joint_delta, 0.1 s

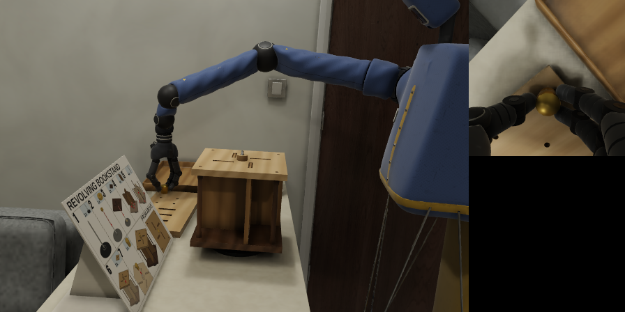R joints 101 17 -125 66 -65 22 -89, 967 -161 53, 0 -1 -100, -65 -76 0, 23, tips 0 -24 176, 15 21 178, -15 21 178. Torso joints 654. Base. Camera 460 1403 581, 14 -96 -24, -99 -16 4

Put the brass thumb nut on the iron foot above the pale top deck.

R504502501503497501500484t500516494i500489496m500488495 B500500500
